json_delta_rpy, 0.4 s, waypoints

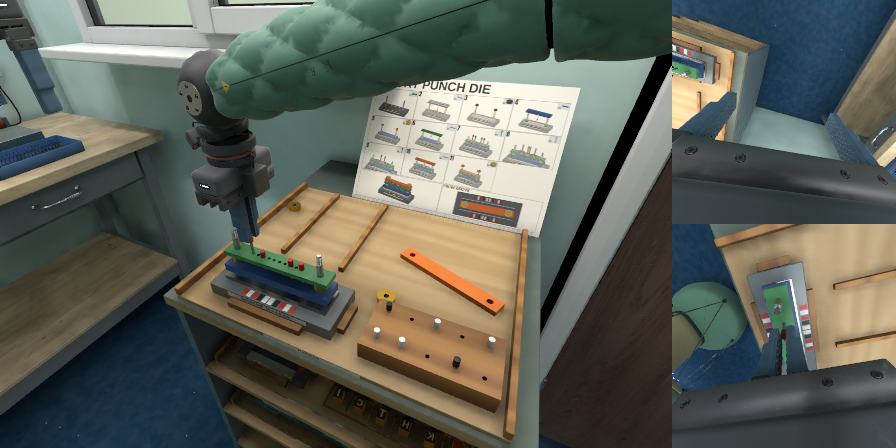R 651 121 130, 0 0 -100, 100 -8 0, 7. L 589 404 324, 0 0 -100, 0 100 0, 110. Base. Camera 309 -170 431, 76 32 -56, 37 -93 -3

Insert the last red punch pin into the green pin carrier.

{"right": {"position": {"x": 0.2, "y": -0.2, "z": -11.1}, "grip": 0.00}, "left": {"position": {"x": 0.0, "y": 0.1, "z": -0.1}, "rotation": {"roll": 0.1, "pitch": 0.0, "yaw": 0.0}}}
